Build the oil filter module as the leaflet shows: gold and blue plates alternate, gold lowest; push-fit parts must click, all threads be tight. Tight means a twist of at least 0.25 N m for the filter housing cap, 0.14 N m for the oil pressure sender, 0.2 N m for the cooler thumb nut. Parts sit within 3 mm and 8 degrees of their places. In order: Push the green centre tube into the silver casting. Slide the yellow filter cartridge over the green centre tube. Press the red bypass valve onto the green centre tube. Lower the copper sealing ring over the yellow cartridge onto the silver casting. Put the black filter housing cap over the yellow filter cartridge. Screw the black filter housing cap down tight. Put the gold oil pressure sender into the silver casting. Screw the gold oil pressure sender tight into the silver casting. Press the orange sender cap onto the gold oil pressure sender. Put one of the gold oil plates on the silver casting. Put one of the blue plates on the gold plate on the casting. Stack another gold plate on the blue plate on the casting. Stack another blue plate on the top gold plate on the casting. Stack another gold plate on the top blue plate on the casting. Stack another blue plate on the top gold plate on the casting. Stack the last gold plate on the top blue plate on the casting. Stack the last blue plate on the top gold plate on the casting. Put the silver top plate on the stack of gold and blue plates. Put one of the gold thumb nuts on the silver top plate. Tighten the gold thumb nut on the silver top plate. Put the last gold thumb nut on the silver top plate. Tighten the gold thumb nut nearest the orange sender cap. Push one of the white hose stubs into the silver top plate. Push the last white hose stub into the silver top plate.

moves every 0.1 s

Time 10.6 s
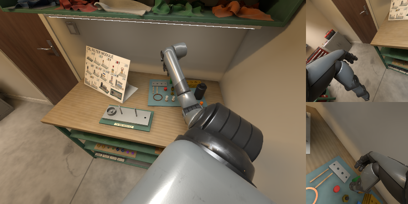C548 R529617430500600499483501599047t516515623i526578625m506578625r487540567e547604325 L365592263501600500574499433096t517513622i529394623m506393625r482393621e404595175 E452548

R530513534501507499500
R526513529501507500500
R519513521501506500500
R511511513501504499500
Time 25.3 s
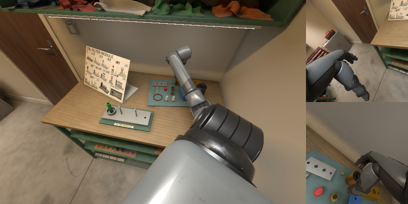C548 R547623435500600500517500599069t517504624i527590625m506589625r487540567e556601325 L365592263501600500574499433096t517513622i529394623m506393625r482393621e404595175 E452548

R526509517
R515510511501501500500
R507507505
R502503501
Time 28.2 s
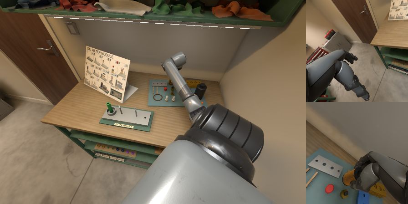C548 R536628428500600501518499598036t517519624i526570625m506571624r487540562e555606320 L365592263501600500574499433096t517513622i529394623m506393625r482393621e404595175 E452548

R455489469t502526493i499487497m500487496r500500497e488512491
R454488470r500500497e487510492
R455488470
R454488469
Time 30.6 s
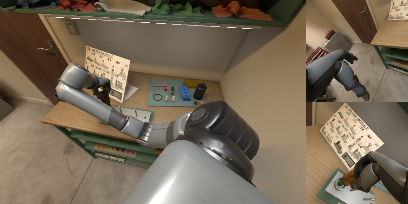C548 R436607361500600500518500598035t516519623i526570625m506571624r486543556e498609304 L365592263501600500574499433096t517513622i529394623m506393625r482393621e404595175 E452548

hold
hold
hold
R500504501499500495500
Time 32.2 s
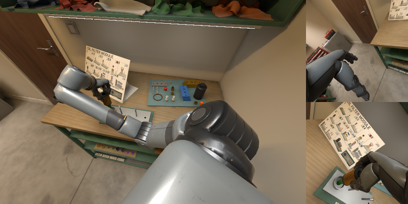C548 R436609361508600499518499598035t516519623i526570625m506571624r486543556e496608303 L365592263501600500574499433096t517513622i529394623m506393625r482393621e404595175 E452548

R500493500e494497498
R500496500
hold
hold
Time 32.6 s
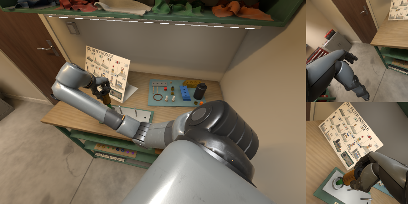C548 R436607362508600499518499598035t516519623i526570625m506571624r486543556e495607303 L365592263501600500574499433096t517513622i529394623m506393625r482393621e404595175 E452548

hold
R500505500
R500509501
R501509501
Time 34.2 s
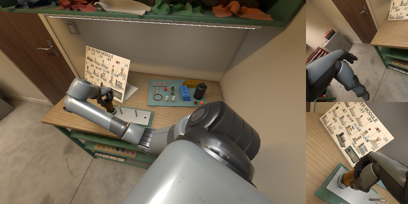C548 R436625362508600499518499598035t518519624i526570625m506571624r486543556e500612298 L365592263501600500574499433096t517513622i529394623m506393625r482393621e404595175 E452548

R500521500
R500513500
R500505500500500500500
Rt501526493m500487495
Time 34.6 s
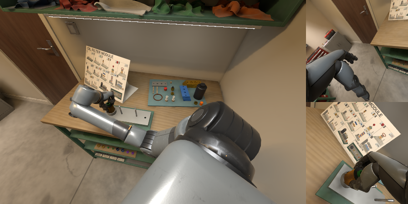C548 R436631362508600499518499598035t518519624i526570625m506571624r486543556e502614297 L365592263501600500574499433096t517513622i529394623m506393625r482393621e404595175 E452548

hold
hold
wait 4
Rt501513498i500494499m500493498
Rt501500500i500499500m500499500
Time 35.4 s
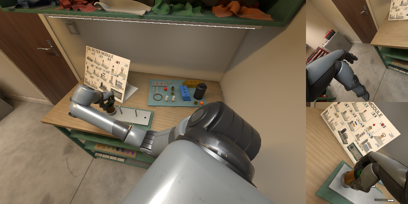C548 R436631362508600499518499598035t517518624i526570625m506571624r486543556e502614297 L365592263501600500574499433096t517513622i529394623m506393625r482393621e404595175 E452548

Rt500499500i500501500m500501500
R500499500t500499500i500502500m500502500
Rt500499500i500502500m500502500
Rt500498500i500503500m500503500
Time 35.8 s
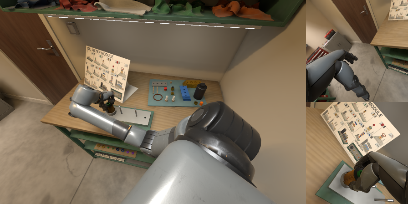C548 R436631362508600499518499598040t517516624i526572625m506573624r486543556e502614297 L365592263501600500574499433096t517513622i529394623m506393625r482393621e404595175 E452548

Rt500494500i501509500m500508500r500499504
Ri501509500m500508500r500499505
Rt500497500r500499505
Rr500499505
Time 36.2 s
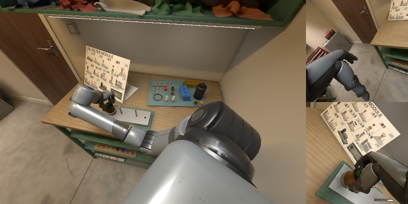C548 R436631362508600499518499598054t517511624i527581625m506581625r487541561e502614297 L365592263501600500574499433096t517513622i529394623m506393625r482393621e404595175 E452548

Rm500501500r500499505
Rr500499504
R501496500
R501490500
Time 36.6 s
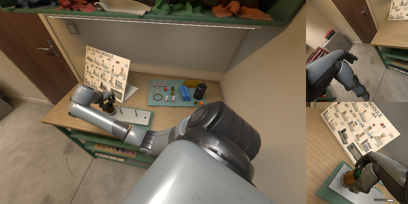C548 R436630362508600499518499598055t517511624i527582625m506582624r487540566e502614297 L365592263501600500574499433096t517513622i529394623m506393625r482393621e404595175 E452548

R501481501
R502471502
R511471507
R525478515500500501500
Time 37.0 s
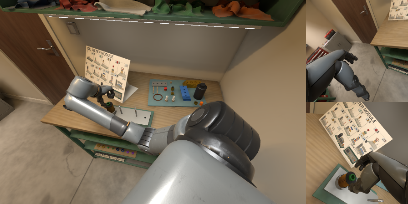C548 R438620363508600500518499598055t517511624i527582625m506582624r487540566e500612300 L365592263501600500574499433096t517513622i529394623m506393625r482393621e404595175 E452548

R537489523e520505511
R544498528500500501500e526507511
R547504529e529508508
R547507529500500501500
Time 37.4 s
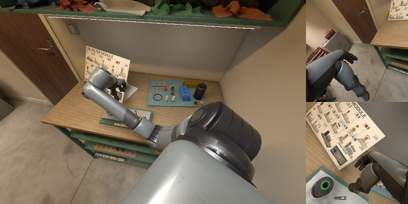C548 R456618374506600499518500598055t517511624i527582625m506582624r487540566e510615303 L365592263501600500574499433096t517513622i529394623m506393625r482393621e404595175 E452548

R546508529
R546509529500500501500e533505508
R546509529e533503508
R547509530501501501500e529502505
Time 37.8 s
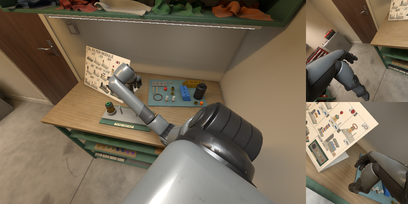C548 R476622387505600499518500598055t517511624i527582625m506582624r487540566e524617306 L365592263501600500574499433096t517513622i529394623m506393625r482393621e404595175 E452548

R547509530e526502503
R546508529501500501500e524500504
R546508528500500502500e523499504
R547509529
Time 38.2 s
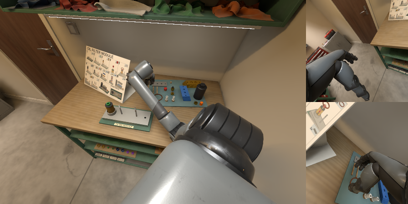C548 R496626400503600499518500598055t517511624i527582625m506582624r487540566e534617308 L365592263501600500574499433096t517513622i529394623m506393625r482393621e404595175 E452548

R547509529501500501500
R547509529501500501500
R544510528
R540512526501500501500
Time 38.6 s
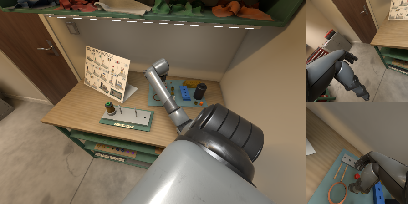C548 R516630412501600499518501598055t517511624i527582625m506582624r487540566e542615311 L365592263501600500574499433096t517513622i529394623m506393625r482393621e404595175 E452548

R532512520
R522512513
R512510507
R505506503
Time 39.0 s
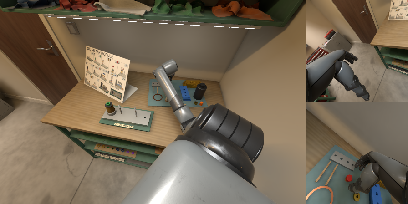C548 R526635419500600500518500598055t517511624i527582625m506582624r487540566e546613313 L365592263501600500574499433096t517513622i529394623m506393625r482393621e404595175 E452548

hold
hold
hold
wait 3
R500500499
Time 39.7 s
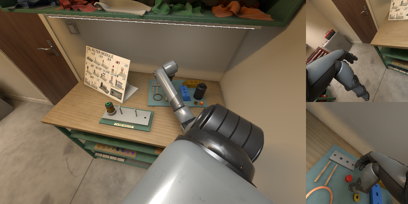C548 R527635419500600500518500598055t517511624i527582625m506582624r487540566e546614312 L365592263501600500574499433096t517513622i529394623m506393625r482393621e404595175 E452548

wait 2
R500500500
R500501500t500503500i500497500m500497500
R499506500t500505500i500495500m500495500
R498511500t500505500m500495500
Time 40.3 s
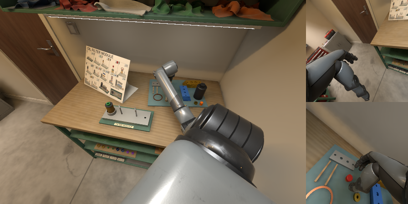C548 R527636419500600500518500598050t517513624i526579625m506580625r487540566e546614312 L365592263501600500574499433096t517513622i529394623m506393625r482393621e404595175 E452548

R498514500t500504500i499494500m500495500
R499515501t500504500i499494500m500495500
R499516500t500504500i499494500m500495500
R499516500t500504500i499494500m500495500
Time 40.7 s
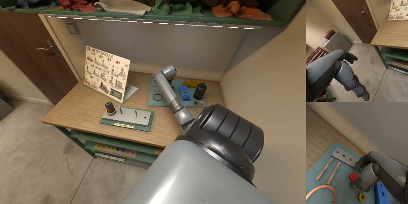C548 R526643419501600500518500598038t517518624i526572625m506573625r487540566e545615311 L365592263501600500574499433096t517513622i529394623m506393625r482393621e404595175 E452548

R500512500t500504500i499494500m500495500
R500507500t500505500i499494500m500495500
R500503500t500505500i499493500m500495500
Rt500505500i499493500m500495500
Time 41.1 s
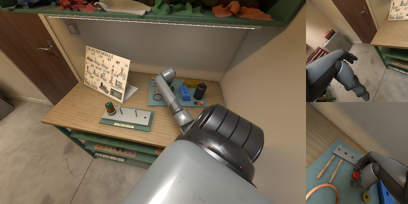C548 R526647419501600500518500598026t517523624i525564625m506567625r487540566e545615310 L365592263501600500574499433096t517513622i529394623m506393625r482393621e404595175 E452548

Rt500505500i500498500m500495500
Rt500505500i500499499m500495500
R500500499t500506500m500500499
Rt500507498i499494498m500496498
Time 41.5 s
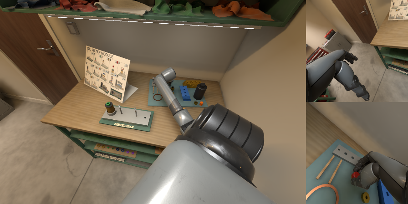C548 R526647419501600500518500598019t517528624i525563625m506564625r487540566e545615310 L365592263501600500574499433096t517513622i529394623m506393625r482393621e404595175 E452548

Rt502522492i499485496m500488495r500500498
Rt504535484i498478492m500481491r500500497
R500499500t505539481i498477490m500479490
R500493499i498477490m500479490r500500497
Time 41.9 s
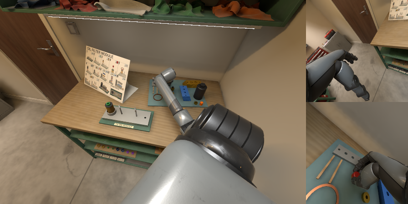C548 R526647419501600500518500598015t517531623i525561625m506563624r487540564e545615310 L365592263501600500574499433096t517513622i529394623m506393625r482393621e404595175 E452548

R499487498r500500497
R491481493r500500497
R481478487r500500497e497501499
R470479481
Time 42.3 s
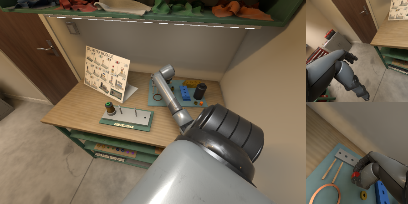C548 R522639416500600500518499598015t517531623i525561625m506563624r487540560e544615310 L365592263501600500574499433096t517513622i529394623m506393625r482393621e404595175 E452548

R462481476r500501498
R457484473
R456486471
R457487471r500501498
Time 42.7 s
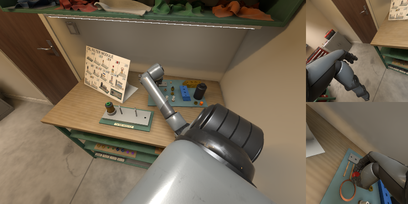C548 R504632405501600501518499598015t517531623i525561625m506563625r487541558e538618306 L365592263501600500574499433096t517513622i529394623m506393625r482393621e404595175 E452548

R457486472
R456487472
R456487472499500501500e480500498
R457487472
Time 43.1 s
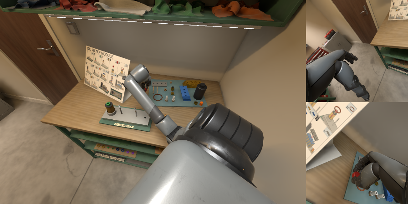C548 R485626393500600500518500598015t517531623i525561625m506563625r487542556e529619304 L365592263501600500574499433096t517513622i529394623m506393625r482393621e404595175 E452548

R457486473e483497503
R456487472e485495507
R457487472e482494506
R457487472e482492509
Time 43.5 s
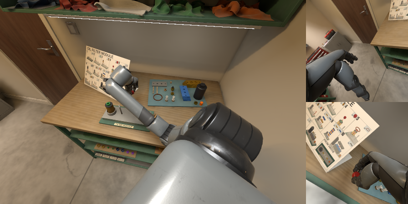C548 R466621381500600500519500598015t517531623i525561625m506563625r487542556e521617306 L365592263501600500574499433096t517513622i529394623m506393625r482393621e404595175 E452548

R457487472e479492508
R457488472e473492503
R457489472
R461491475
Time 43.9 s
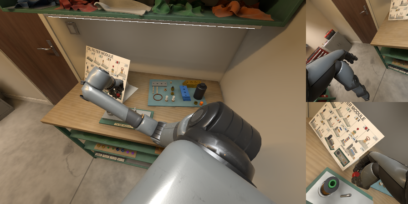C548 R447615369500600500519500598015t517531623i525561625m506563625r487542556e511613307 L365592263501600500574499433096t517513622i529394623m506393625r482393621e404595175 E452548

R466495478
R477502485
R487507491
R495507497
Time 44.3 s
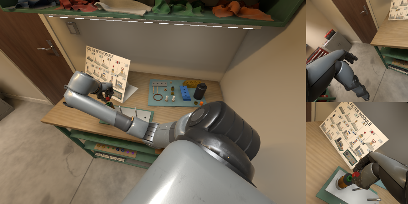C548 R437616362500600500519500598015t517531623i525561625m506563625r487542556e504611305 L365592263501600500574499433096t517513622i529394623m506393625r482393621e404595175 E452548

hold
R500501500
hold
hold
hold
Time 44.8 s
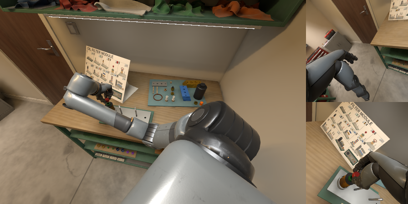C548 R436616361500600500518500598015t517531623i525561625m506563625r487542556e504612304 L365592263501600500574499433096t517513622i529394623m506393625r482393621e404595175 E452548

R500505500
R500510500
R500510500
R500507500
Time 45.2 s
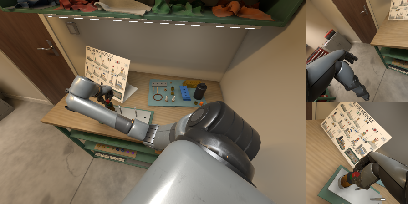C548 R436620361500600500518500598015t517531623i525561625m506563625r487542556e504612304 L365592263501600500574499433096t517513622i529394623m506393625r482393621e404595175 E452548

R500505500
R500505500
hold
hold
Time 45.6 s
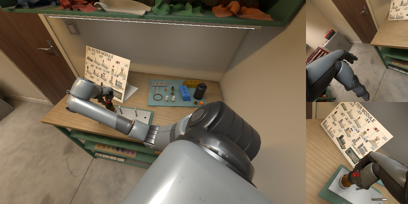C548 R436621361500600500518500598015t517531623i525561625m506563624r487542556e505613303 L365592263501600500574499433096t517513622i529394623m506393625r482393621e404595175 E452548

hold
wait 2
R500504500
R500508500t507538481m500479489r500501500
R501510500
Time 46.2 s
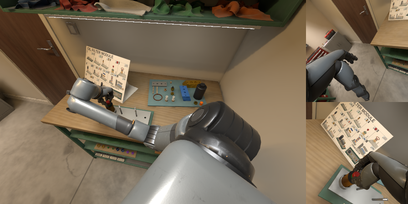C548 R436622362499600501518499598015t517531623i525561625m506563624r486542556e505613303 L365592263501600500574499433096t517513622i529394623m506393625r482393621e404595176 E452548

R501513500
R501513500
R500514501t505538481m500480491
hold
R501513500
